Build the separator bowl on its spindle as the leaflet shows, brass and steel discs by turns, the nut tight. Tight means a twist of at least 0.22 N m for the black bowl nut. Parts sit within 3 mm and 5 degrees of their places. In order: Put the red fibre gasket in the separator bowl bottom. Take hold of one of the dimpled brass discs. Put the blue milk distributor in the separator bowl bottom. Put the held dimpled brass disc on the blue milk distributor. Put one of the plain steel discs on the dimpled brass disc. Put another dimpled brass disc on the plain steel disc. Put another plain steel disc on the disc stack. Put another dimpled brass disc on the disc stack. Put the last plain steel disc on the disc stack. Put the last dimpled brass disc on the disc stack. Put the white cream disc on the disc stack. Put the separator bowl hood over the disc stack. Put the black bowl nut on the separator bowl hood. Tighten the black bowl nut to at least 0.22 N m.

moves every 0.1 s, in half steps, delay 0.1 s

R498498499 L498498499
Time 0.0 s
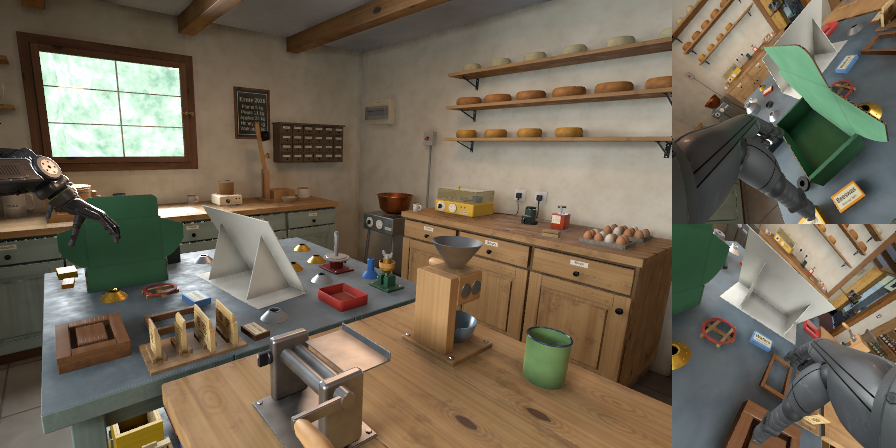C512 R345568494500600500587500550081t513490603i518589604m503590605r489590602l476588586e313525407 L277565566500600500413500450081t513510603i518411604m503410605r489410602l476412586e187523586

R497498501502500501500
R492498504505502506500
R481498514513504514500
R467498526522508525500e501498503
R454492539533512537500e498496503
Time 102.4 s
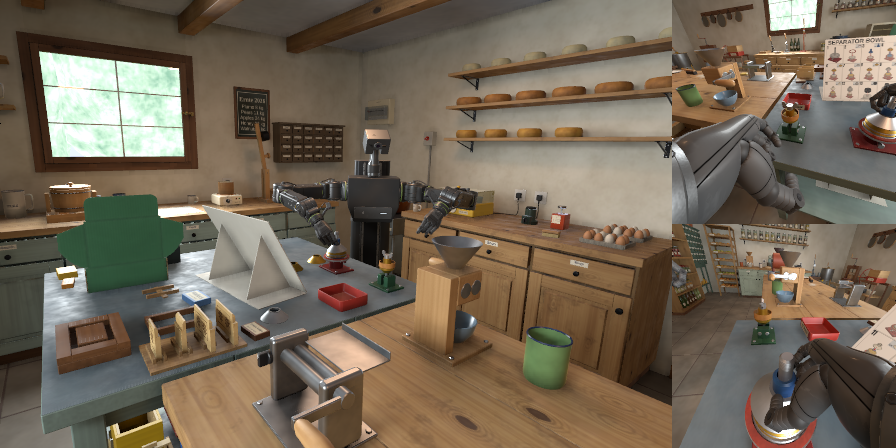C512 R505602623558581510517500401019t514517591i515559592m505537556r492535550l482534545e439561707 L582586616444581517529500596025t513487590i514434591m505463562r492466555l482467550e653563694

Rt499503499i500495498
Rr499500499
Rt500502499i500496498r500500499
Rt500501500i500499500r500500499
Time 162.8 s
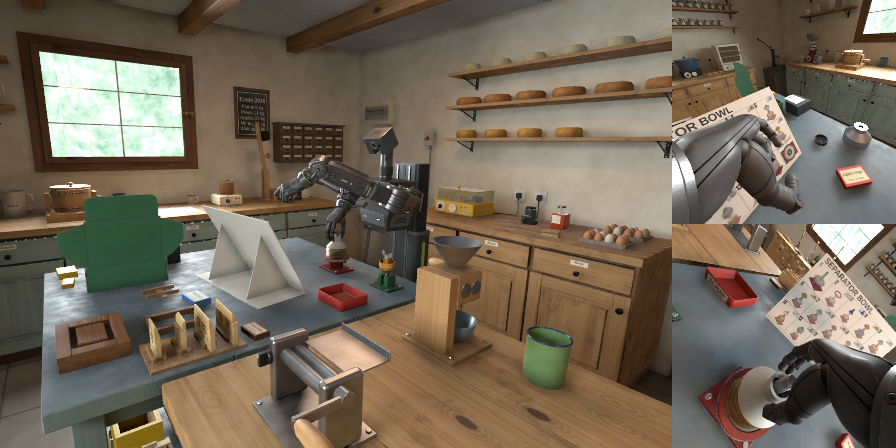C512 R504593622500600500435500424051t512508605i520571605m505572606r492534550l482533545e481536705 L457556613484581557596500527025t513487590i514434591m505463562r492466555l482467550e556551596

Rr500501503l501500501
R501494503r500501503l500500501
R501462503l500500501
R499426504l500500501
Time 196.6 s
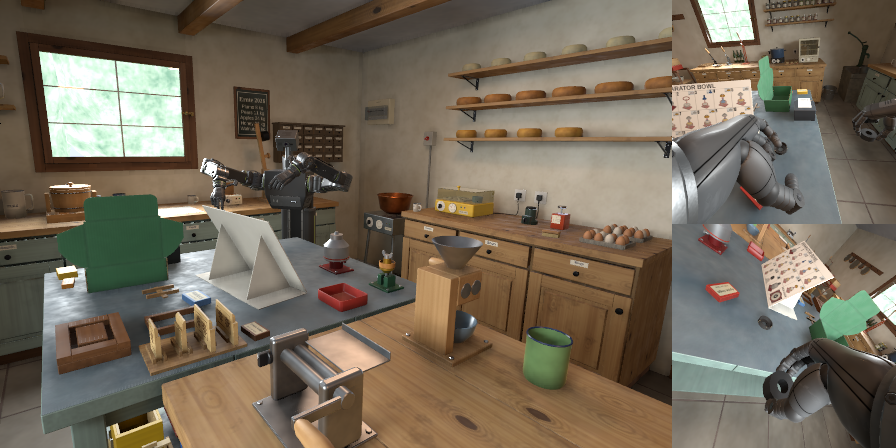C512 R362586721500600500512500401033t513516604i520561605m505561605r491536547l482535542e321539807 L430556702448581529550500587025t513487590i514434591m505463562r492466555l482467550e510551760

B462546469
B465543471
B468539473
B471535476
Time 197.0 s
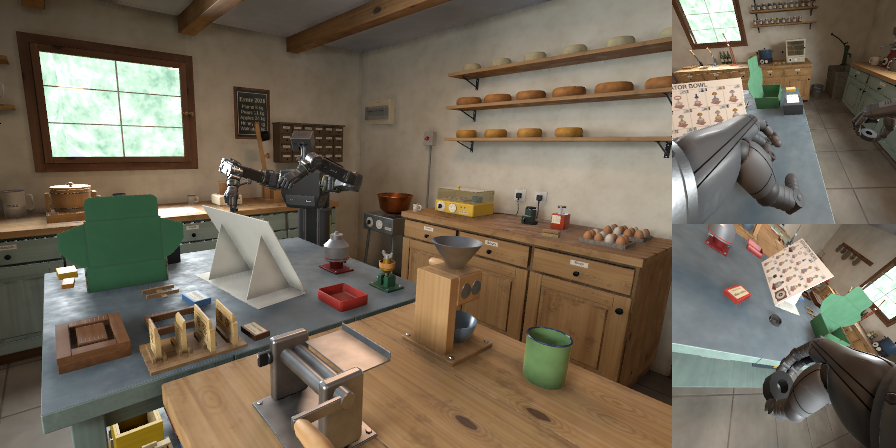C512 R373586738500600500503500400033t513516604i520561605m505561605r491536547l482535542e340539829 L439556714451581534557500582025t513487590i514434591m505463562r492466555l482467550e524551764

B474530479
B478526482
B482521485
B486517489
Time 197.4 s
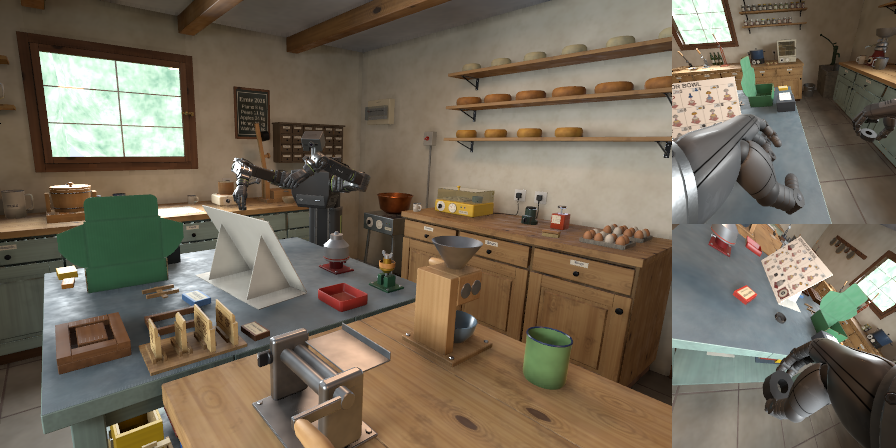C512 R381586749500600500497500400033t513516604i520561605m505561605r491536547l482535542e354539843 L445556721453581537562500578025t513487590i514434591m505463562r492466555l482467550e534551765

B491512493
B495506496
hold
Rt503521495i498489497
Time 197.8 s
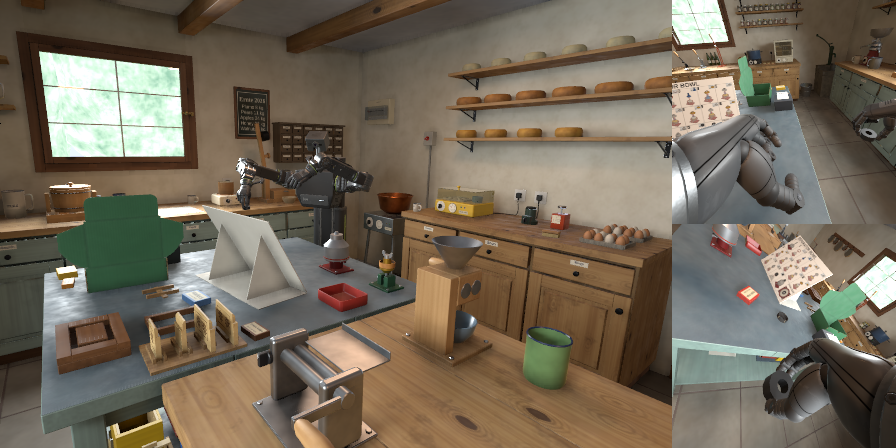C512 R384586752500600500495500400033t513516604i520561605m505561605r491536547l482535542e360539848 L448556722454580538564500577025t513487590i514434591m505463562r492466555l482467550e537551766

hold
hold
hold
B501501500
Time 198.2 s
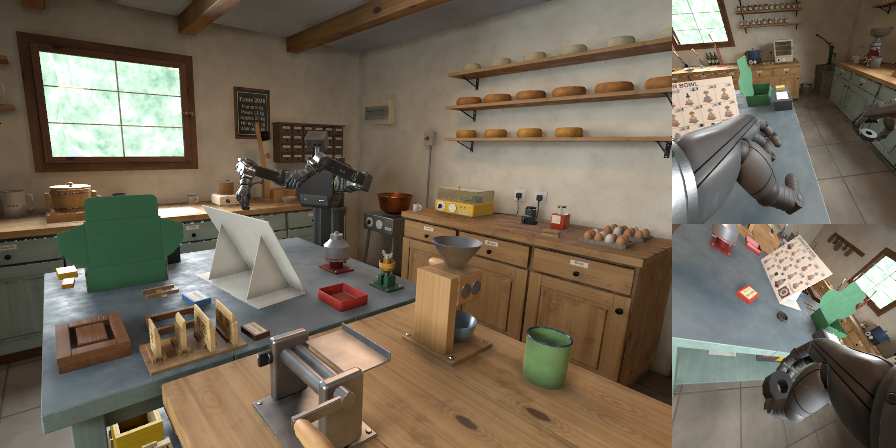C512 R383586753500600500495500400033t514515605i520561605m505561605r491536547l482535542e360538848 L447556723454581538564500577025t513487590i514434591m505463562r492466555l482467550e538551766

B503505499
B506511498
B509518496
B512524495
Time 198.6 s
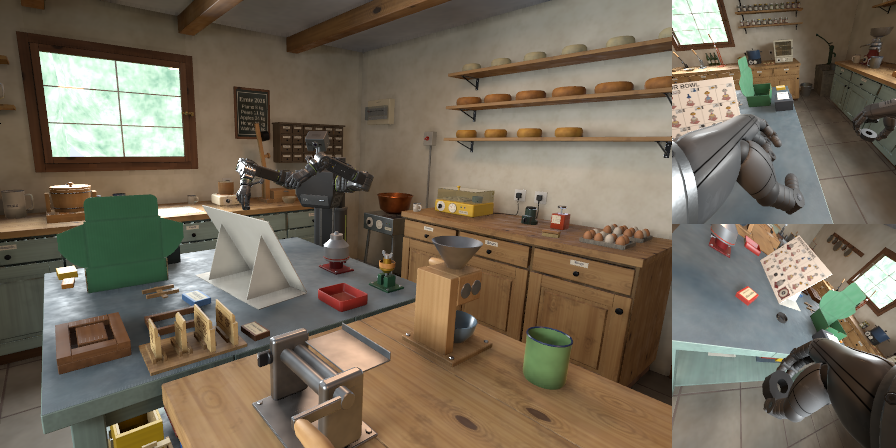C512 R384586751500600500495500400033t514515605i519561605m505561605r491536547l482535542e362539846 L448556720455581538564500577025t513487590i514434591m505463562r492466555l482467550e539551764

B516530494
Rt500521495 B519535493
B522540492
B524545491
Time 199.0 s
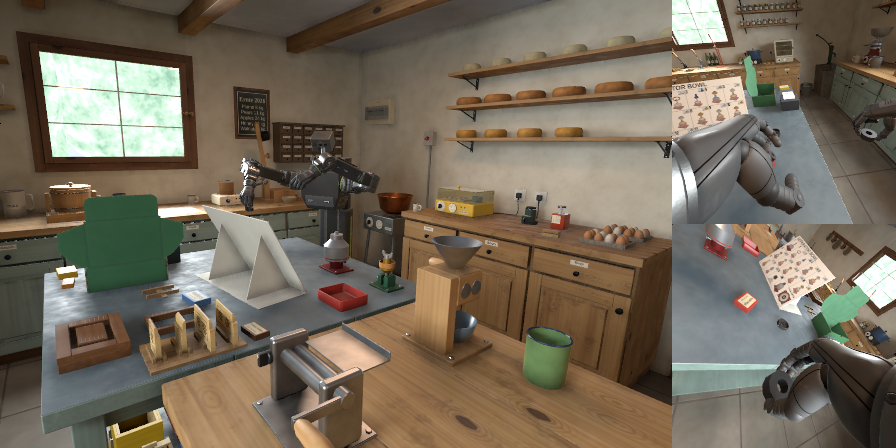C512 R391586742500600500493500400033t514515605i519561605m505561605r491536547l482535542e370539837 L454556710455581538565500576025t513487590i514434591m505463562r492466555l482467550e545551751

B526549491
B528553490
B531556489
B532559488
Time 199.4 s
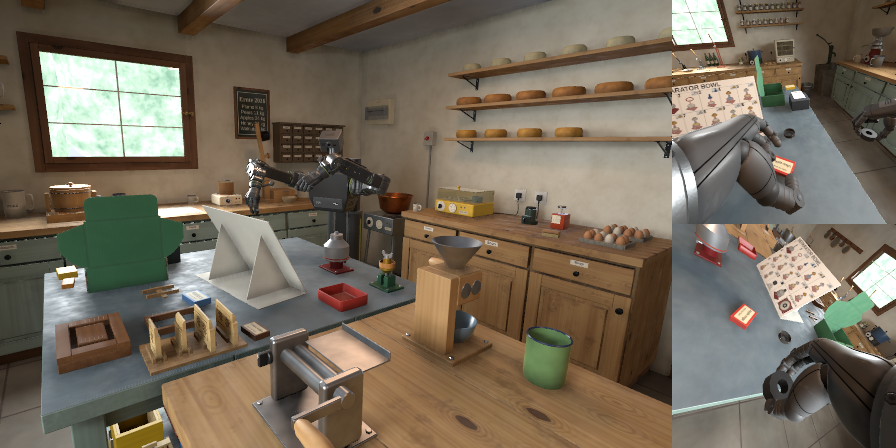C512 R403586723500600500490500401033t513515605i519561605m505561605r491536547l482535542e383539821 L465556689456581540568500573025t513487590i514434591m505463562r492466555l482467550e556551730

B533561488
B534562488
B535563488
B534564487
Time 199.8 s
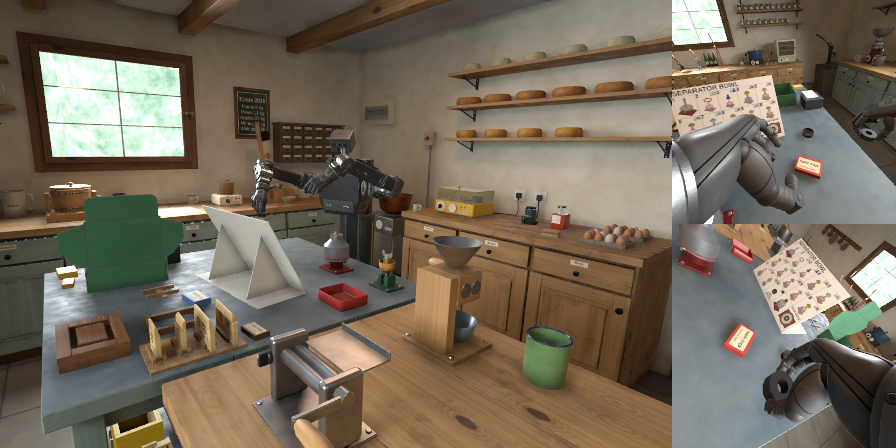C512 R415586701500600500486500401033t513515605i519561605m505561605r491536547l482535542e399538800 L476556665458581542570500571025t513487590i514434591m505463562r492466555l482467550e568551704

B534563487
B534562488
B533561488
B531558488
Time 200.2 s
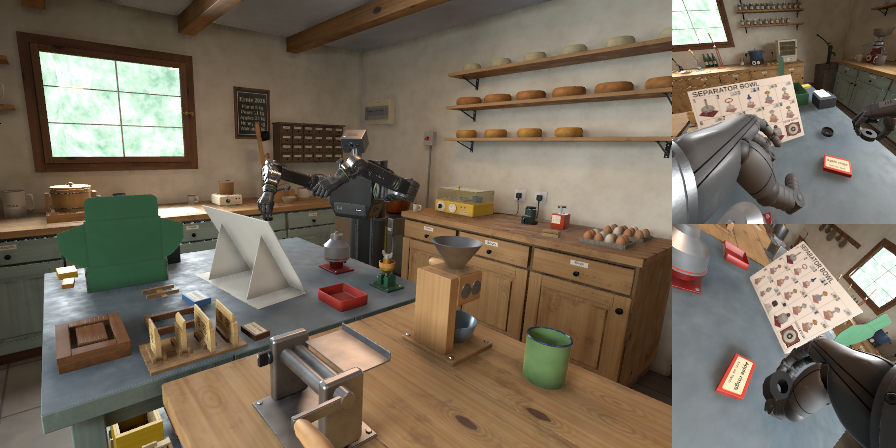C512 R427586678500600500482500402033t513515605i519561605m505561605r491536547l482535542e415538778 L486556640459581543573500568025t513487590i514434591m505463562r492466555l482467550e580551675

B530555489
B528552490
B526548491
B523543492
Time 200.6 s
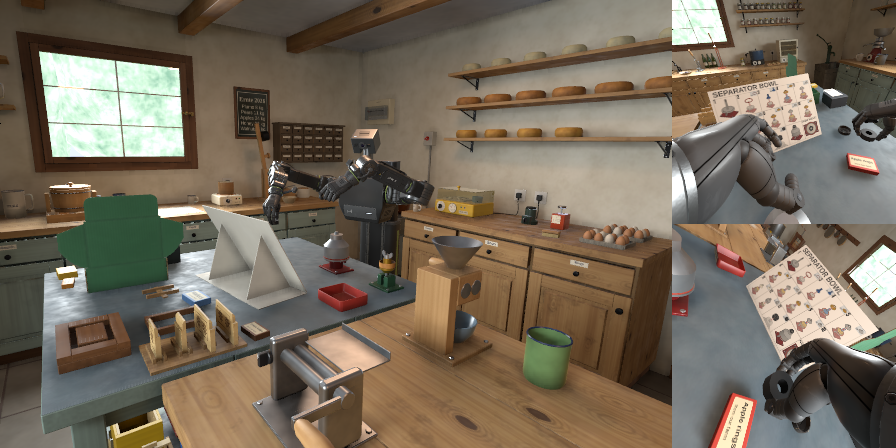C512 R437586658500600500479500402033t513515605i519561605m505561605r491536547l482535542e428538759 L495556618461581545575500566025t513487590i514434591m505463562r492466555l482467550e590551650

B521539492
B518534493
B515528495
B512522496
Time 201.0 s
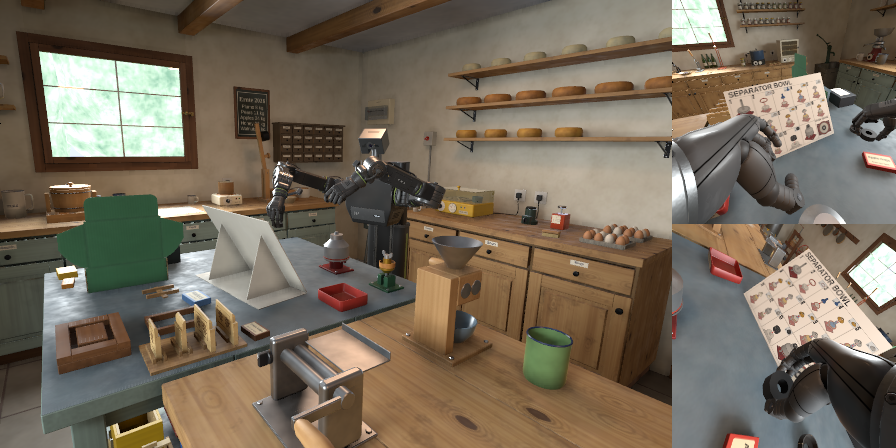C512 R443586645500600500477500403033t513515605i519561605m505561605r491536547l482535542e437538744 L500556603462580545577500564025t513487590i514434591m505463562r492466555l482467550e596551631

B508516497
B505509498
hold
hold
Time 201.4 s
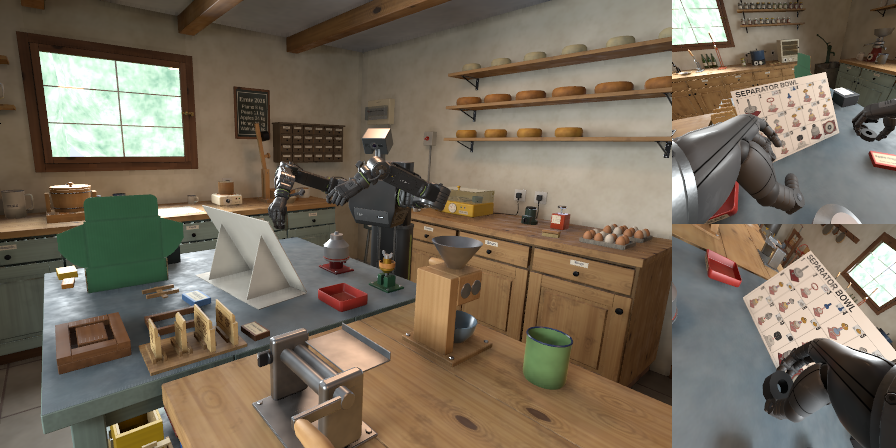C512 R445586639500600500476500403033t513515605i519561605m505561605r491536547l482535542e440538738 L502556598462580546577500563025t513487590i514434591m505463562r492466555l482467550e599551624

hold
hold
hold
R529488493500480500500
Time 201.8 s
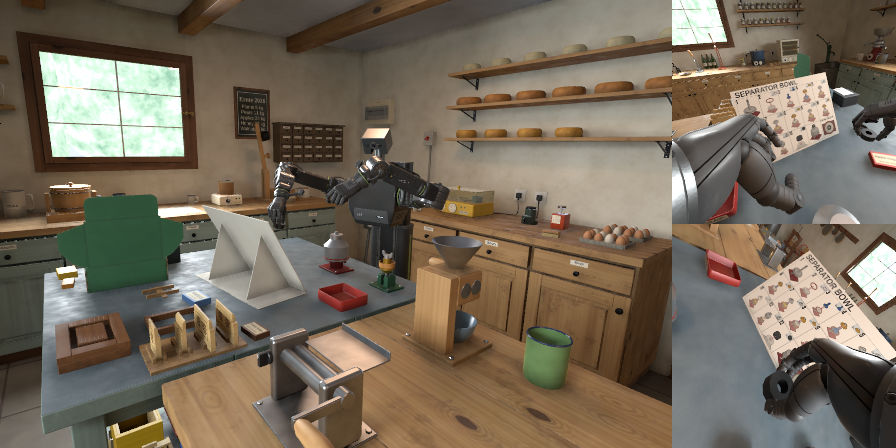C512 R445586640500600500476500403033t513515605i519561605m505561605r491536547l482535542e440538738 L502556598462581546577500563025t513487590i514434591m505463562r492466555l482467550e599551623

R555478487500460500500
R576472482500446500500
R582472479498442499500t501523494
R584476477498440499500t501526493i499487497m500488496
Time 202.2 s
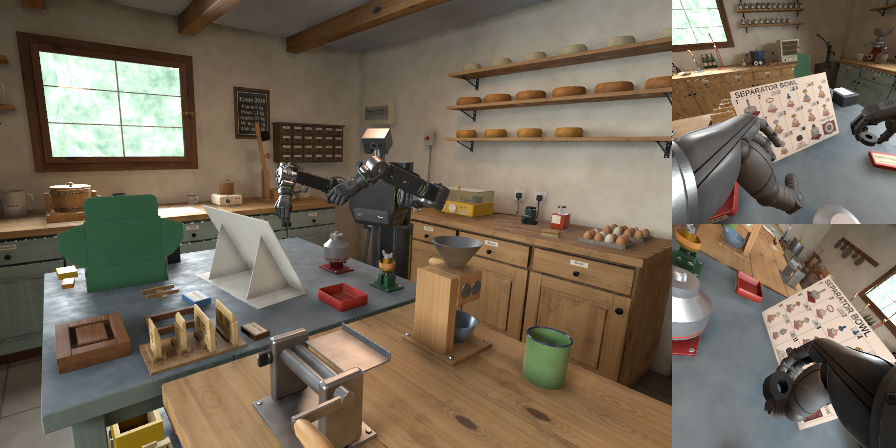C512 R454583637500600500499500400033t513515605i519561605m505561605r491536547l482535542e441539735 L502556598462581546577500563025t513487590i514434591m505463562r492466555l482467550e599551623

R585480479499440497500t502528491i499486496m500487495
R585484479501440498500t502530490i498485496m500486495e522512447
R585486479501440498500e527512443
R586490477498440499500t502526492i498487497m500487496
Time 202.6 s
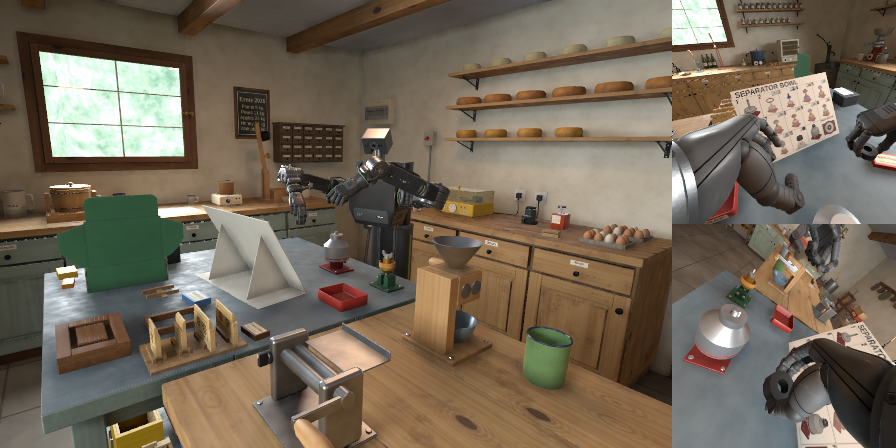C512 R469579633500600500535500406032t512516604i520560605m505561605r491536547l482535542e444541728 L502556598462581546577500563025t513487590i514434591m505463562r492466555l482467550e599551623

R585494479498442499500t503529491i498485496m500486495
R585498479498442499500
R585502479498442499500
R587508480499440497500
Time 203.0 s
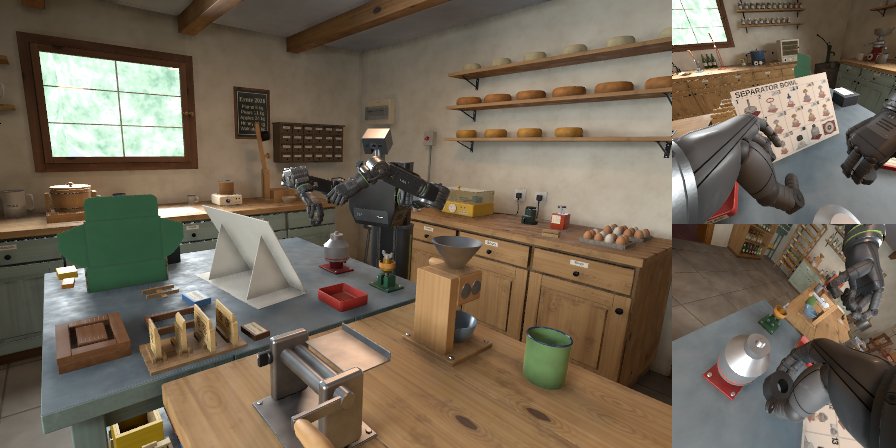C512 R484578628501600500566500425033t512516604i520561605m506561605r491536547l482535542e449544717 L502556598462581546577500563025t513487590i514434591m505463562r492466555l482467550e599551623

R585510479501440498500e562520431
R585514479500440500500e572514428
R580514480498446499500e574504435
R557510488498462499500
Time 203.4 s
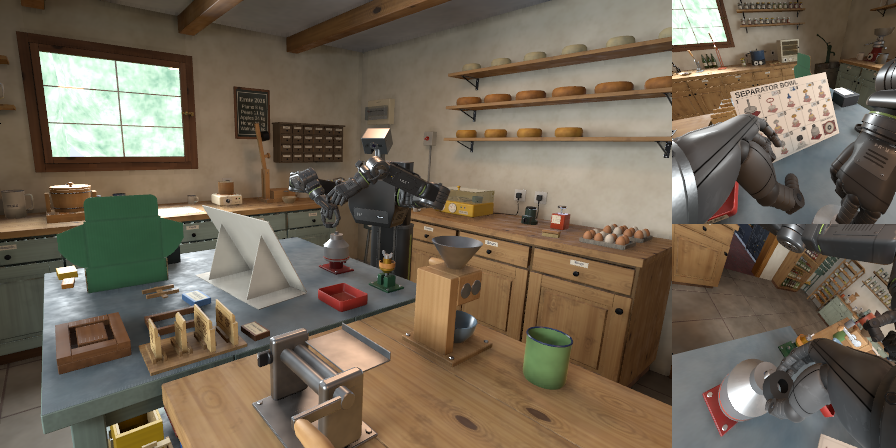C512 R499581624501600501589499454033t512516604i520561605m506561605r491536547l482535542e459548705 L502556598462581546577500563025t513487590i514434591m505463562r492466555l482467550e599551623

hold
hold
hold
hold
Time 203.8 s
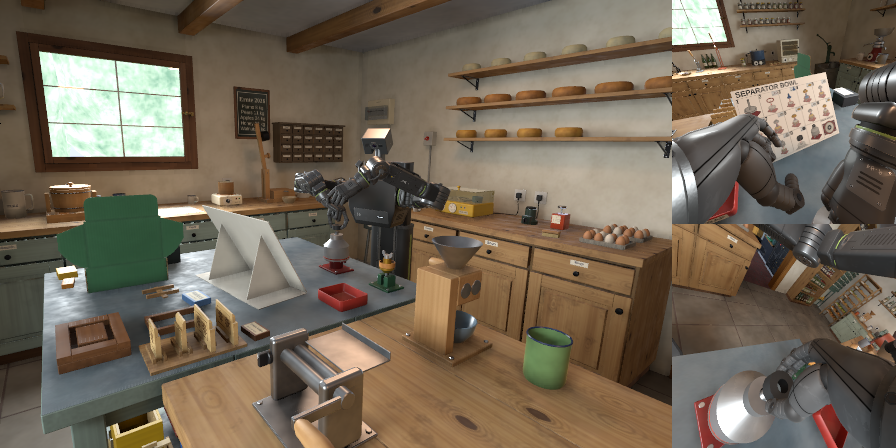C512 R504582622502600501594499465033t512516604i520561605m506561605r491536547l482535542e466548699 L502556598462581546577500563025t513487590i514434591m505463562r492466555l482467550e599551623

hold
hold
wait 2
R498498503t504529490
hold
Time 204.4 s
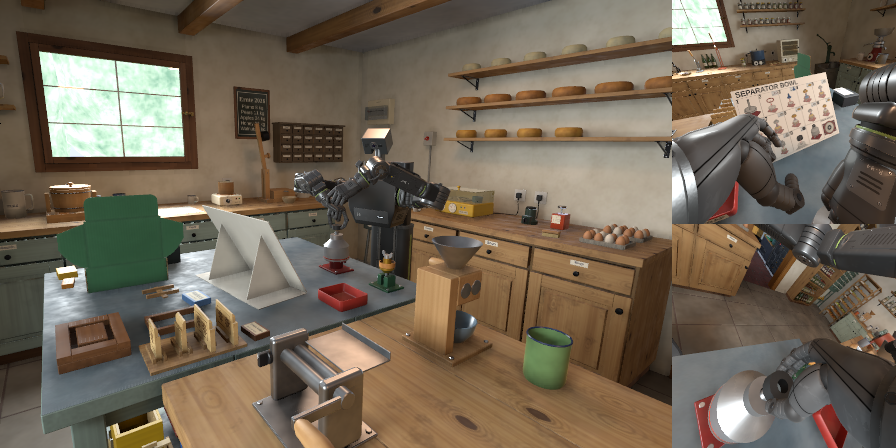C512 R504582622502600501594499465033t512516604i520561605m506561605r491536547l482535542e465548699 L502556598462581546577500563025t513487590i514434591m505463562r492466555l482467550e599551623

hold
hold
R500506507
R500512507497500501500
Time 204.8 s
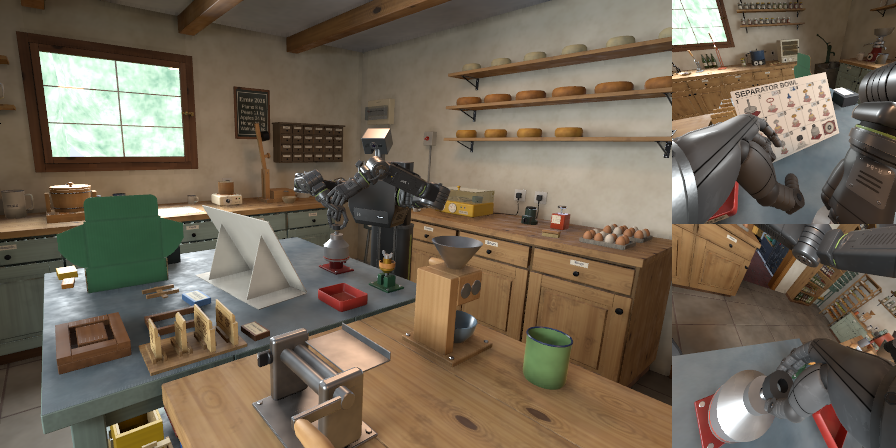C512 R504582622502600501594499465033t513516604i520561605m506561605r491536547l482535542e466548699 L502556598462581546577500563025t513487590i514434591m505463562r492466555l482467550e599551623

R500516507
R499514504
R499512504
R501510503
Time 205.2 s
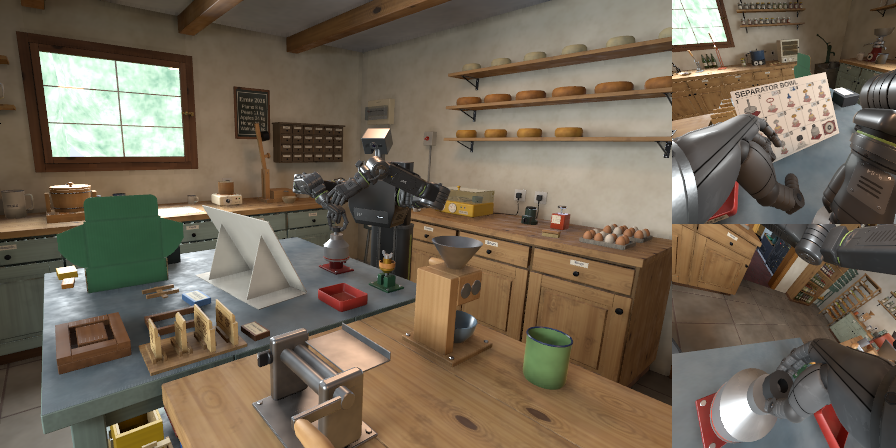C512 R504584623501600500594499465033t513516604i520561605m506561605r491536547l482535542e464549700 L502556598462581546577500563025t513487590i514434591m505463562r492466555l482467550e599551623

hold
hold
R499500504
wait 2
R499500504500534500500
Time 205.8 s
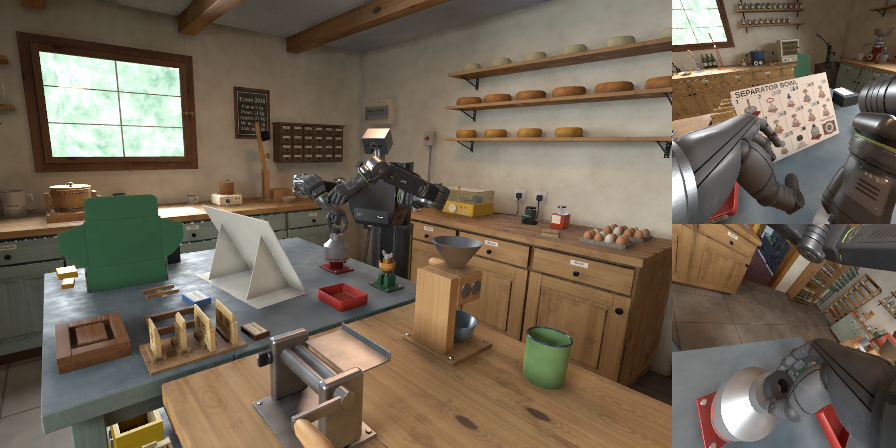C512 R504585623501600500594499465033t513516604i520561605m506561605r491536547l482535542e464550700 L502556598462581546577500563025t513487590i514434591m505463562r492466555l482467550e599551623

R501500503500568500500e464466538
R501500506500592500500
R501500506500598500500
R502500504498598499500e502414536
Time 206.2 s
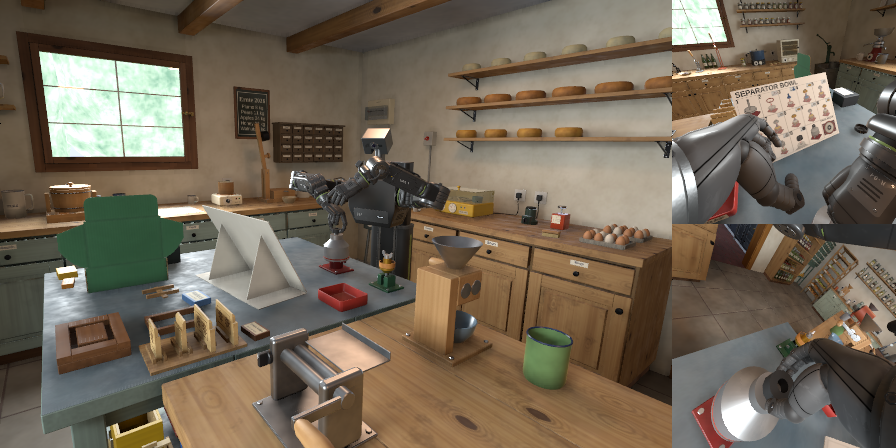C512 R504585622500600500582499443033t513516604i520561605m506561605r491536547l482535542e459545705 L502556598462581546577500563025t513487590i514434591m505463562r492466555l482467550e599551623

R502500504498600499500
R502500504498600499500
R501500506500600500500e560416500
R499500504500600500500e557448488
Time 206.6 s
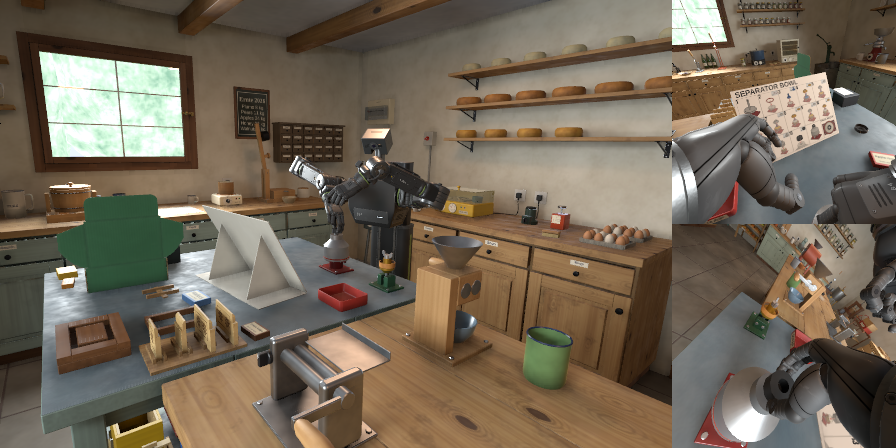C512 R504586622500600499528499404033t511516604i520561605m506562605r491536547l482535542e463528710 L502556598462581546577500563025t513487590i514434591m505463562r492466555l482467550e599551623

R501500503499600502500t507528491m499484494
R501500503499602502500e563482468
R502500504499602502500e564498459
R502500504499602502500e556520454
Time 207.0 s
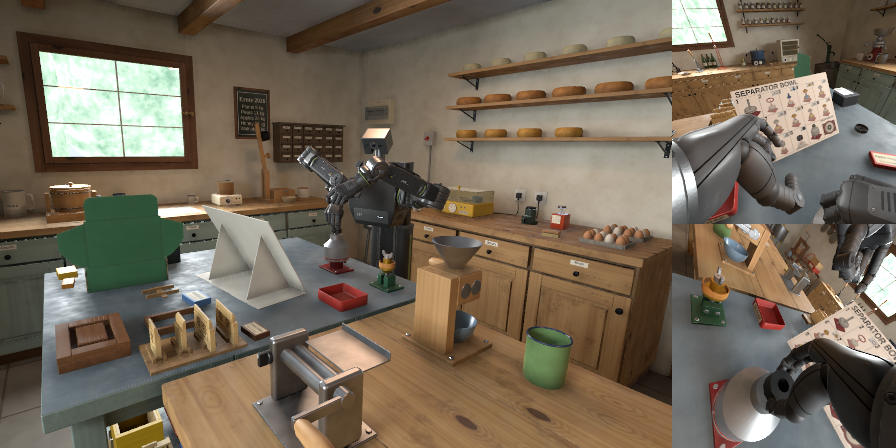C512 R504586622500600500469500405033t513517604i520561605m506562605r491536547l482535542e473520708 L502556598462581546577500563025t513487590i514434591m505463562r492466555l482467550e599551623

R502500504499600502500e549542446
R502502504499600502500e571528449
R502502504502594501500e602500461
R503500502501568503500
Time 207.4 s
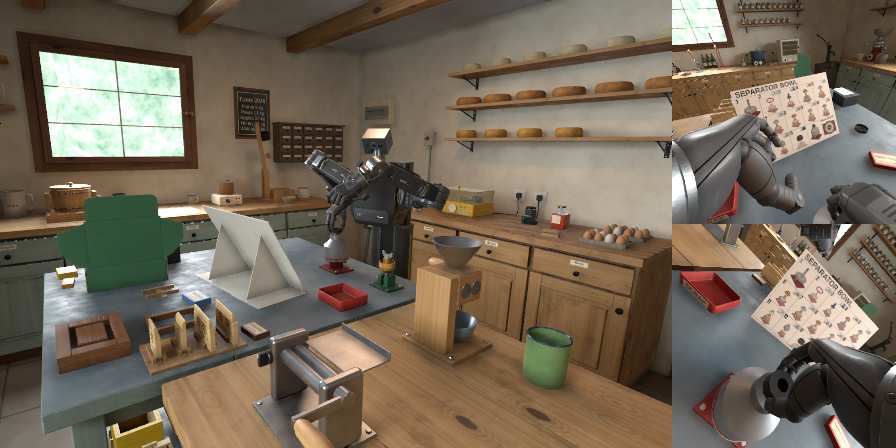C512 R504586622500600499425499434033t514516604i520561605m505561605r491536547l482535542e482524700 L502556598462581546577500563025t513487590i514434591m505463562r492466555l482467550e599551623

Re557492488
Rt502528491m499485495
R502500504
hold
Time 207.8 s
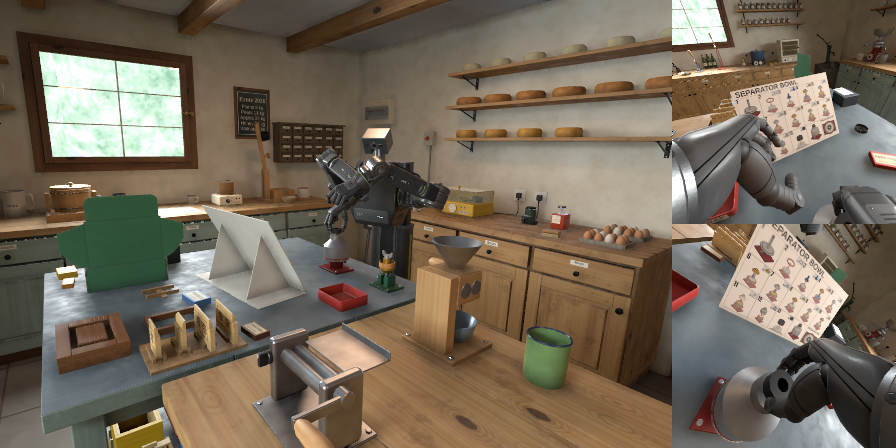C512 R504586622499600500406499466033t514516604i520561605m505561605r491536547l482535542e494522697 L502556598462581546577500563025t513487590i514434591m505463562r492466555l482467550e599551623

Rt501521494i499488497m500489496
Rt500507499i500496499m501496499
Rt500499500i500501500m501500500
Rt500498500i499501500m500501500
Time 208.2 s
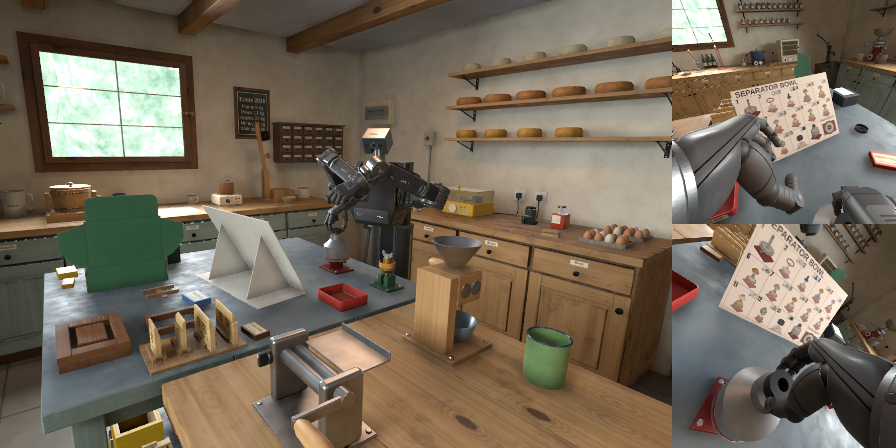C512 R504586622498600500406498466034t514516604i520562605m504562605r491536547l482535542e494522697 L502556598462581546577500563025t513487590i514434591m505463562r492466555l482467550e599551623

Rt500498500i499501500m500501500
Rt500497500i500501500m500501500
Rt500494500i500505500m500505500r500499501l500500501
Rt499493500i500508500m501508500r500498503
Rt499495500i500506500m501508500r500499505l500499503
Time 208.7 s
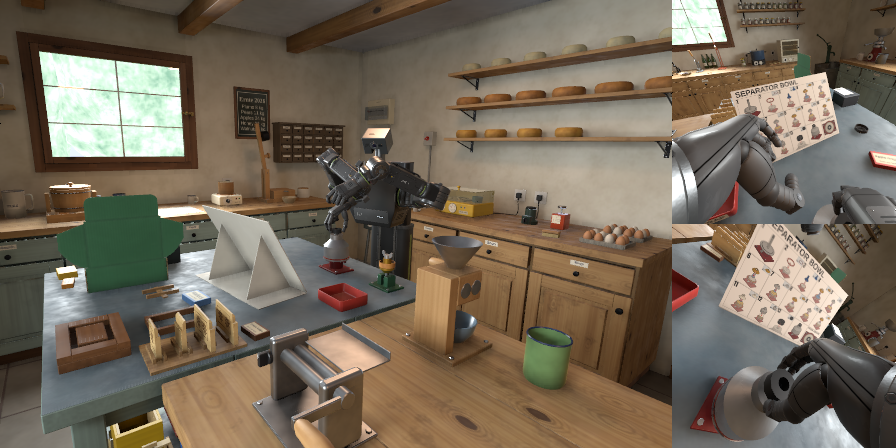C512 R504586622498600500406498466041t514512604i520566605m504566605r491536547l481535543e494522697 L502556598462581546577500563025t513487590i514434591m505463562r492466555l482467550e599551623

Rt499498500i500502500m501502500l501498504
R499496504498494499500i500499500r500500502l501499505
R499490504501464498500r500500503l500500503e452506510
R499484504501428498500l500500502e405520522
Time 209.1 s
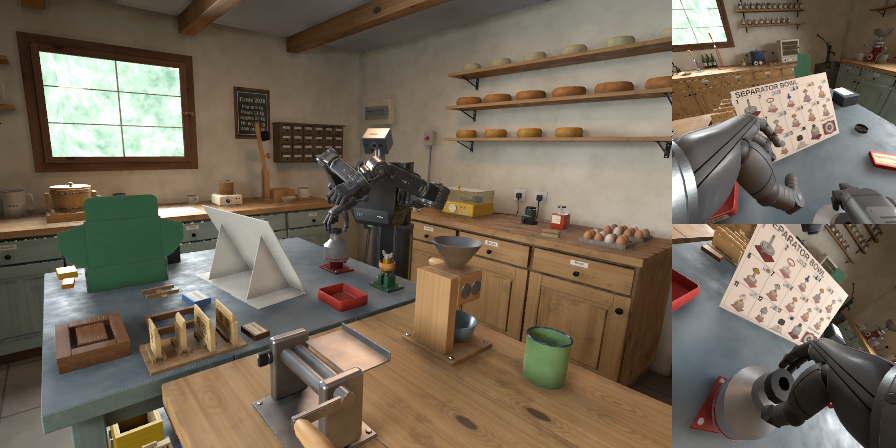C512 R504586622499600500406499465051t513508604i520571605m505571605r491534552l482533547e494522697 L502556598462581546577500563025t513487590i514434591m505463562r492466555l482467550e599551623

R498478503501404498500
R496476502499394497500r500500502l501500501
R498474503499392497500
R499474504498392499500
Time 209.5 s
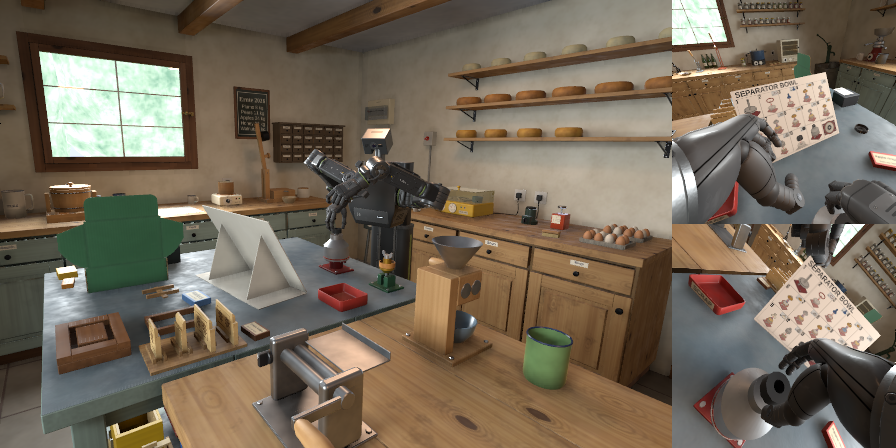C512 R504583622499600500428500430050t513508604i520570605m505571605r491534554l482533549e478524702 L502556598462581546577500563025t513487590i514434591m505463562r492466555l482467550e599551623

R499474504498392499500l500500501
R498476503500396500500
R496484502498428499500
R497490501498462499500
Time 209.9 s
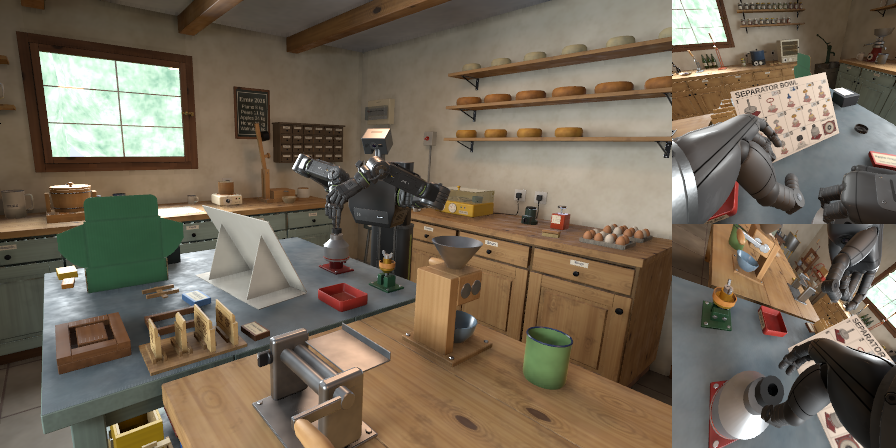C512 R504579623499600501486501401050t513508604i520570605m505571605r492534555l482533550e463529709 L502556598462581546577500563025t513487590i514434591m505463562r492466555l482467550e599551623

hold
hold
hold
hold
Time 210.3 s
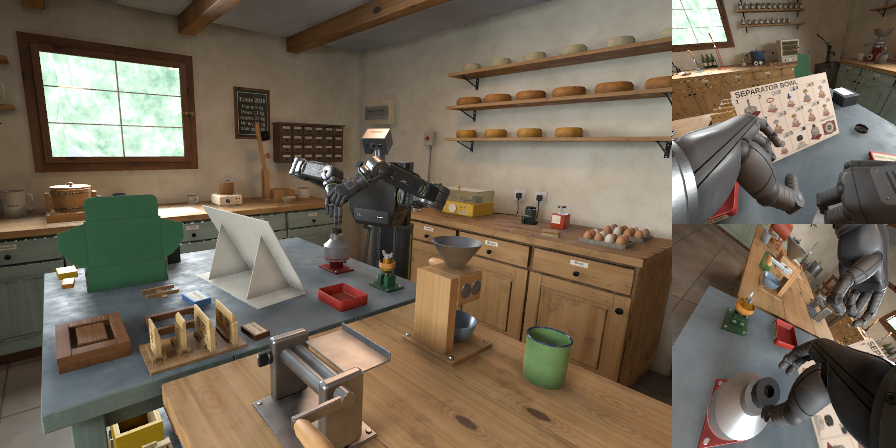C512 R504578622499600500510500401050t513508604i520570605m505571605r492534555l482533550e461532710 L502556598462581546577500563025t513487590i514434591m505463562r492466555l482467550e599551623

Rt512507501i501508499m500503501r500499501
Rt535526495i502526494m500516501r500498512l500499505
Rt545546481i502540485m499537496r497520539l498505523
Rt532559467i502539479m499548485r494563541l490534537
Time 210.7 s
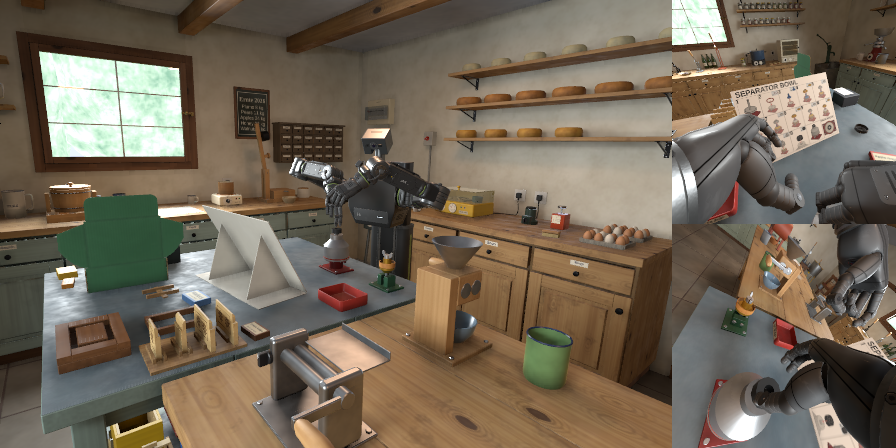C512 R504578622500600500510500401050t537521604i521587603m505580607r492532563l482532553e461532710 L502556598462581546577500563025t513487590i514434591m505463562r492466555l482467550e599551623

Rt502557462i501523484m498536484r494588512l483564520
Rt487538473i500511490m499518488l486563498
Rt490515490i500503497m499508492r500524488l495535488
Rt495501500i497492508m500498501r500501498
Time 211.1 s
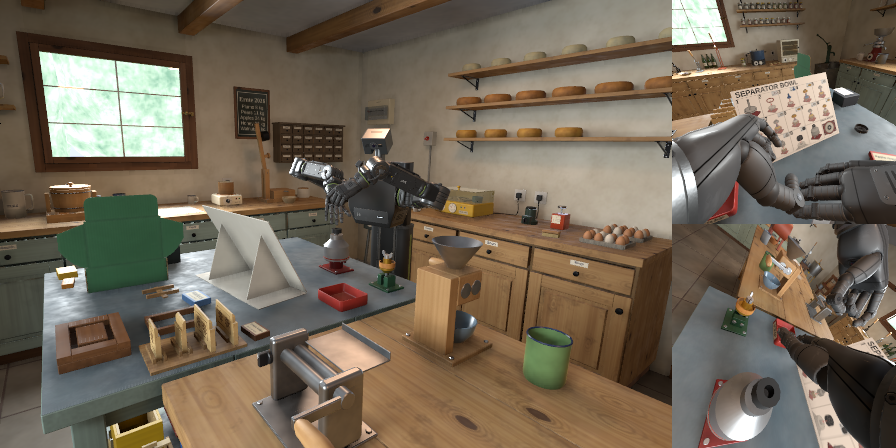C512 R504578622500600500510500401027t555581566i523618585m504623592r485614590l467589583e461532710 L502556598462581546577500563025t513487590i514434591m505463562r492466555l482467550e599551623

Rt497489508i492467522m499469515r501478512l500494504
Rt489477510i492440523m500427506r503441507l505467511
Rt480467506i495434512m501421475r506423478l513441494
Rt472464496i499455502m502446461r505443460l514444471
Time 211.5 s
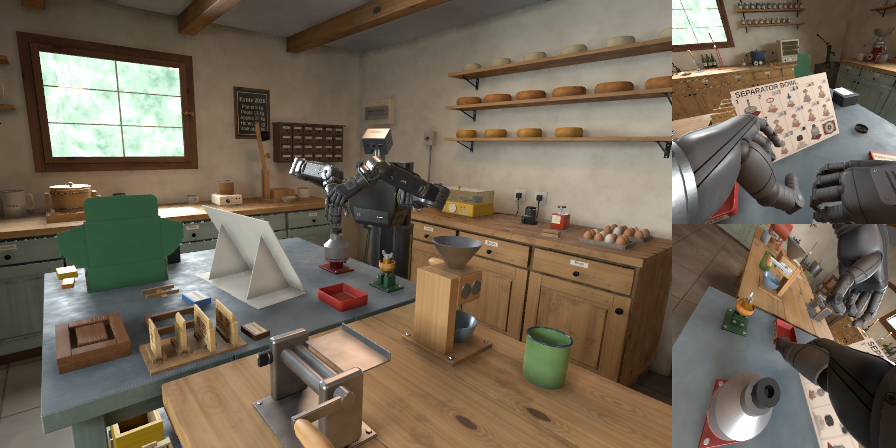C512 R504578622500600500510500401000t543570574i514576607m503572603r487574601l470578586e461532710 L502556598462581546577500563025t513487590i514434591m505463562r492466555l482467550e599551623

Rt479474494i501480497r503477460l505468465
Rt488485495i500495499
Rt494494499i500497499m500499495l503500493
R503500507498498499500t498498499i500497499m500500496l501500497
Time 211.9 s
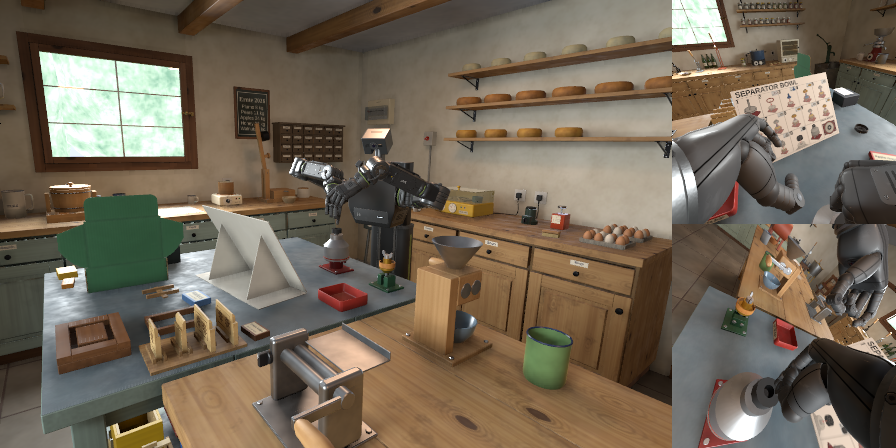C512 R504578622500600500510500401000t519538569i514543606m505537566r492534556l480533552e461532710 L502556598462581546577500563025t513487590i514434591m505463562r492466555l482467550e599551623

R516508523487492498500t499499499i500497499
R527518538472484495500
R528534544461478493500i500499500
R522544535462476491500e452536535
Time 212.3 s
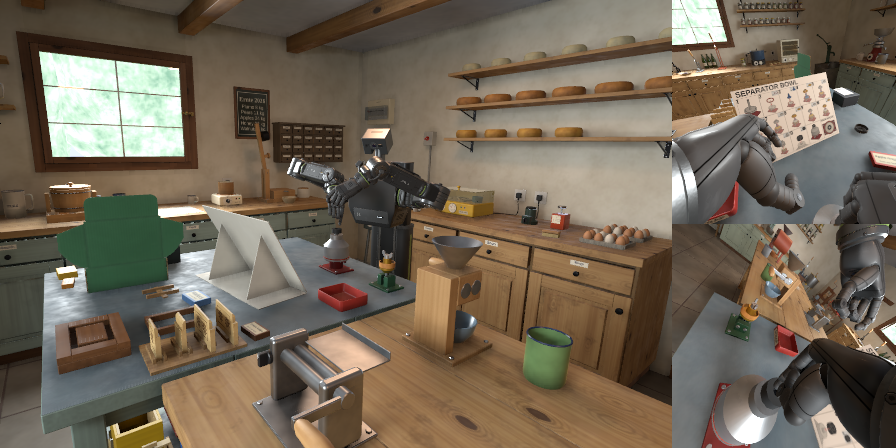C512 R507580625501599490516490402000t518537568i514540605m505537563r492534556l481532550e458533712 L502556598462580546577500563025t513487590i514434591m505463562r492466555l482467550e599551623

R513536509474482492500e472536512
R505520482e496522492
R501506464
R495502458
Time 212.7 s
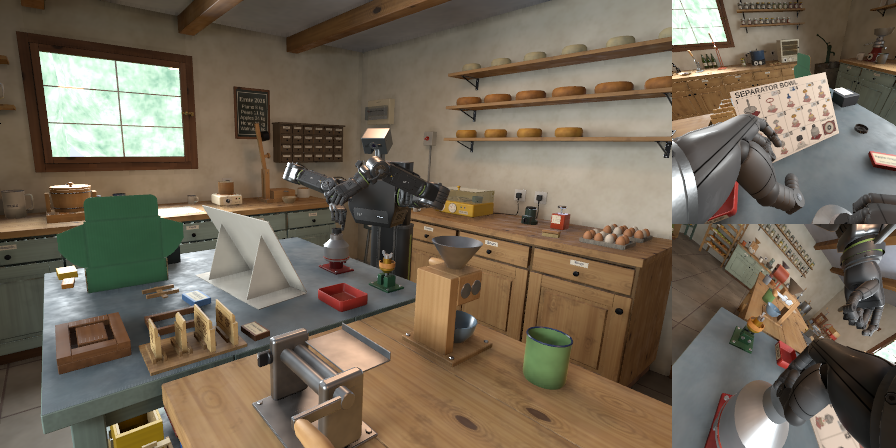C512 R509585625507597476524475406000t518537568i514540605m505537562r492534556l481532550e452538716 L502556598462581546577500563025t513487590i514434591m505463562r492466555l482467550e599551623

R482498463
R466498469
R451500483i500503501
R445500496
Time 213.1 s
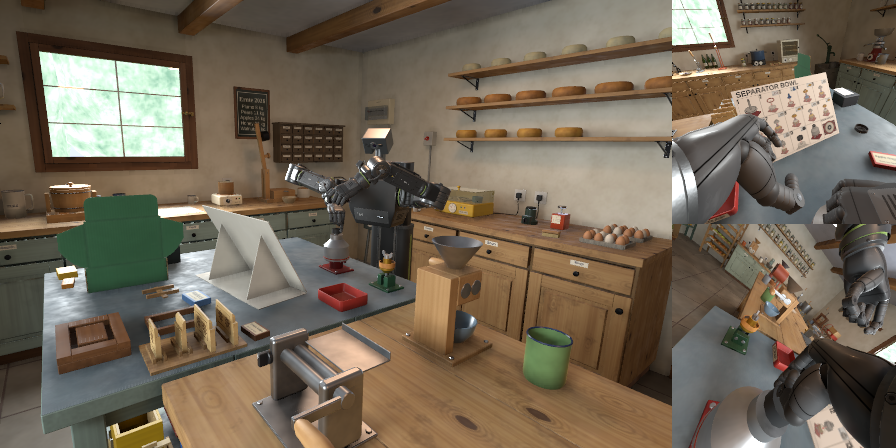C512 R507585619507597476525475406000t518537568i514542605m505537562r492534556l481532550e454539713 L502556598462580546577500564025t513487590i514434591m505463562r492466555l482467550e599551623

R450500516i500497499
R463498533499500502500i500496499e476498532
R479498544i500495499e477494533
R498498549e481492531
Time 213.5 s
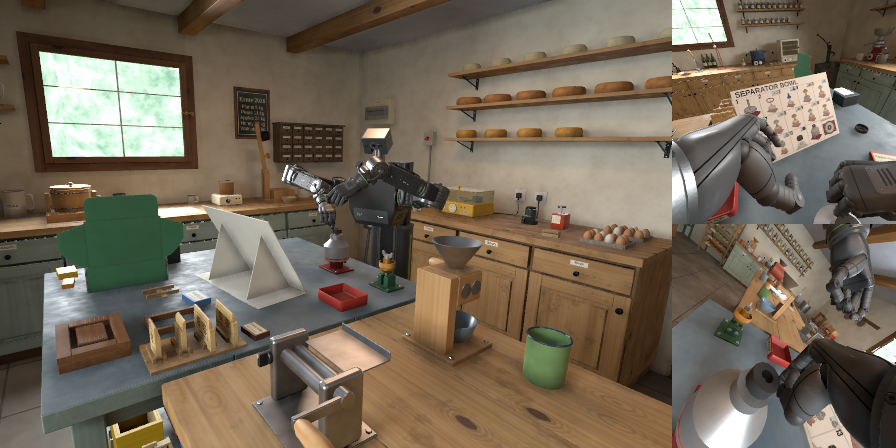C512 R498586621507597475524474406000t518537568i514545606m505537562r492534556l481532550e451541716 L502556598462581546577500563025t513487590i514434591m505463562r492466555l482467550e599551623

R519498547e489494519
R536498539e497494508
R555498526i501495498e510494490
R559498509e518496478
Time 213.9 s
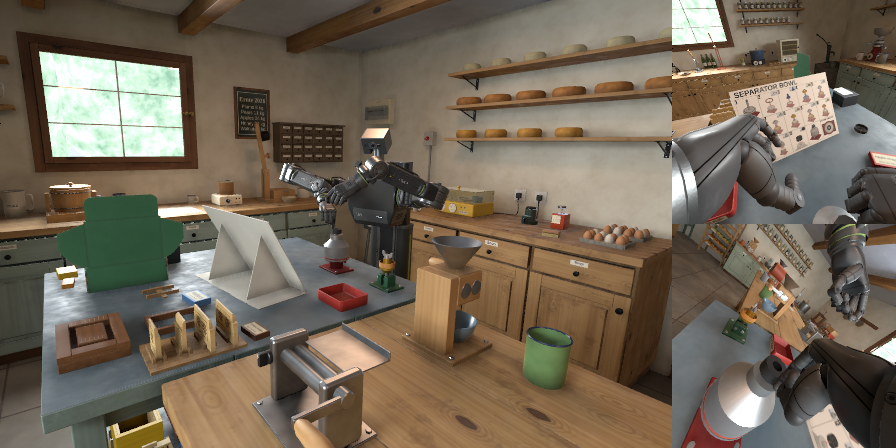C512 R499586627506597475524474406000t518537568i515538604m505537562r492534556l481532550e448539721 L501556598462581546577500563025t513487590i514434591m505463562r492466555l482467550e599551623

R548500490e524498468
R534500475i500502501e527500465
R517500465i499503501
R503500461i499503501
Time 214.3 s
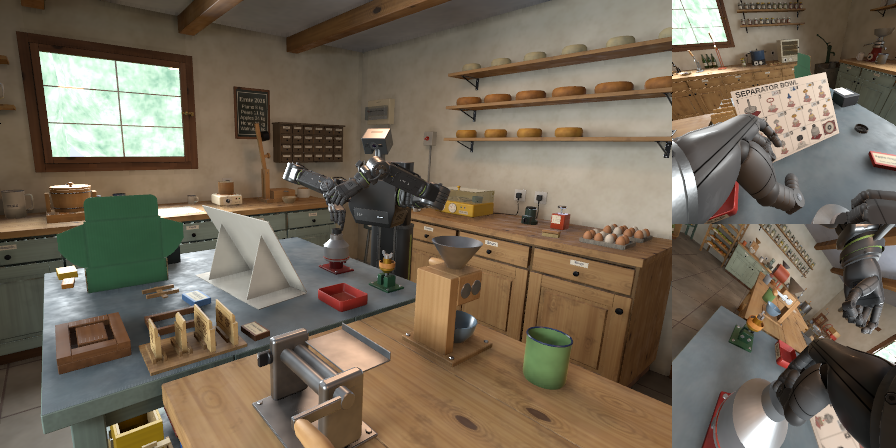C512 R508586626506597476525475406000t518537568i515537603m505537562r492534556l481532550e452538716 L502556598462580546577500563025t513487590i514434591m505463562r492466555l482467550e599551623

R484500463i499503501
R466498469
R449500482i499504502
R443500497
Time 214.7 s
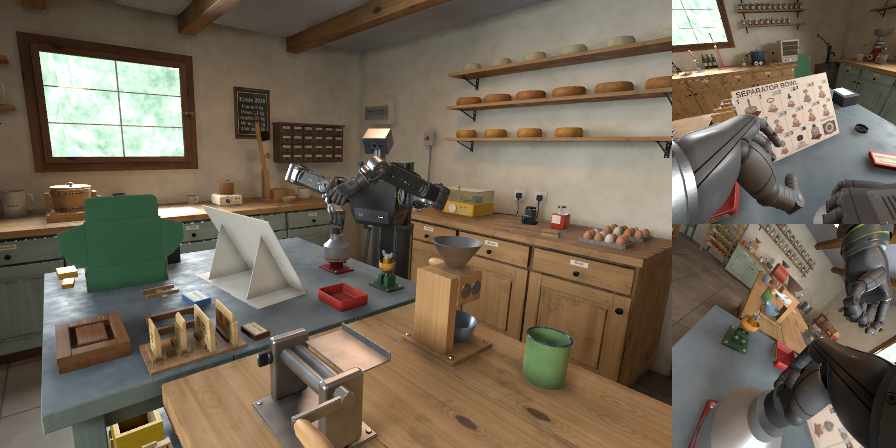C512 R506586619506597476525475406000t518537568i514543605m505537562r492534556l481532550e454539712 L502556598462580546577500564025t513487590i514434591m505463562r492466555l482467550e599551623

R450500516i500501500
R466498532i500497499
R482498544i501496499e477494533
R499498548i501494498e481490531
